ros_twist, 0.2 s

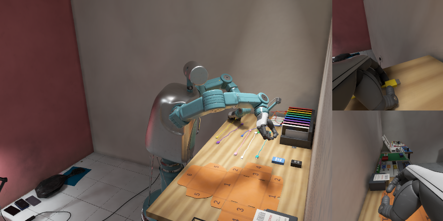R 586 -411 249, 57 -42 -71, -56 -82 4, 2, tips 17 35 107, 18 60 108, 6 43 74. L 419 433 -4, 20 58 -79, 95 -31 0, 5, tips 18 -32 105, 19 -60 107, 6 -44 71. Base. Camera 404 -1581 804, -24 91 -34, 97 24 -5

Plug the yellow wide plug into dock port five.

right_twist: {linear: {x: 0.000, y: 0.000, z: 0.000}, angular: {x: 0.00, y: 0.00, z: 0.00}}
right_gripper: {position: 0.002}
right_thumb: {thumb_x: 0.000, thumb_y: 0.000, thumb_z: 0.000}
right_index: {index_x: 0.000, index_y: 0.000, index_z: 0.000}
right_middle: {middle_x: 0.000, middle_y: 0.000, middle_z: 0.000}
left_twist: {linear: {x: 0.000, y: 0.000, z: 0.000}, angular: {x: 0.00, y: 0.00, z: 0.00}}
left_gripper: {position: 0.000}
left_thumb: {thumb_x: 0.000, thumb_y: 0.000, thumb_z: 0.000}
left_index: {index_x: 0.000, index_y: 0.000, index_z: 0.000}
left_middle: {middle_x: 0.000, middle_y: 0.000, middle_z: -0.010}
cmd_vel: {linear: {x: 0.000, y: 0.000}, angular: {z: 0.00}}
